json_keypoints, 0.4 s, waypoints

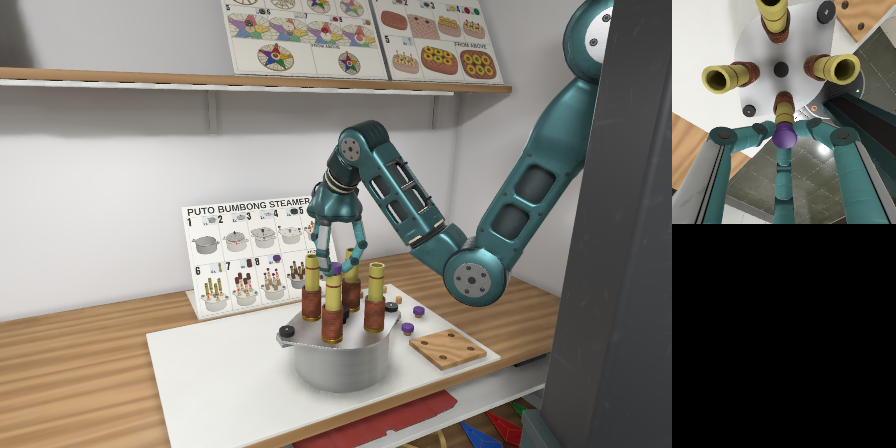R 296 320 262, 0 0 -100, -81 -58 0, 23, tips 0 -19 152, 18 10 152, -17 10 151. Base. Camera -486 351 573, 96 -4 -28, -4 -100 2
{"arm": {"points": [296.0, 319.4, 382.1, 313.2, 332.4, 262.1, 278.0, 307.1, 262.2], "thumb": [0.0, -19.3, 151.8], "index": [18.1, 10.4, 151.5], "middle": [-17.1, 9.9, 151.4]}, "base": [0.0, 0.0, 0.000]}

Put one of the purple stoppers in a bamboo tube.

{"arm": {"points": [296.3, 319.4, 376.2, 313.9, 332.7, 256.2, 278.0, 307.1, 256.2], "thumb": [0.0, -20.4, 151.8], "index": [19.1, 10.4, 151.4], "middle": [-18.2, 10.4, 151.6]}, "base": [0.2, 0.0, 0.000]}
